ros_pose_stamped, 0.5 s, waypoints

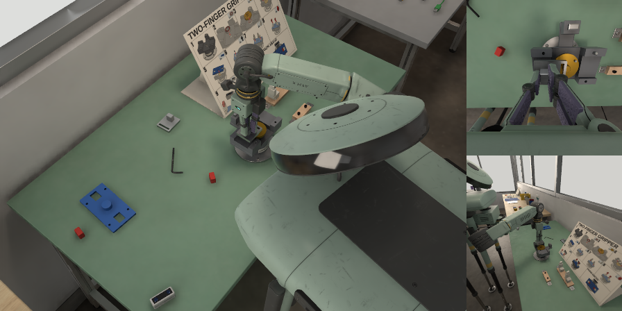R 527 -142 137, 0 -1 -100, 19 -98 1, 13. Base. Camera -106 454 1173, 45 -39 -80, -65 -76 0
pose: {position: {x: 0.5272, y: -0.1424, z: 0.1366}, orientation: {x: 0.996, y: 0.093, z: 0.002, w: 0.006}}
gripper: {position: 0.0132}
base: {forward: 0.0000, left: 0.0000, turn_left: 0.000}

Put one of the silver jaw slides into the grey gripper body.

pose: {position: {x: 0.5272, y: -0.1381, z: 0.1288}, orientation: {x: 0.995, y: 0.102, z: -0.001, w: 0.000}}
gripper: {position: 0.0002}
base: {forward: 0.0000, left: -0.0002, turn_left: 0.000}
